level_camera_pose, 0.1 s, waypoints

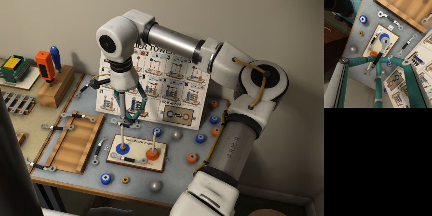R -36 685 569, 14 99 -7, 17 4 99, 4, tips 0 -12 199, 4 5 198, -4 5 198. Base. Camera 870, 6 74 67, 100 -9 0
R491671392514599493517504599004t500500500i500500500m500500500 B500500500

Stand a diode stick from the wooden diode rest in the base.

R497673393514599493517505598010t500518493i483487492m516487492
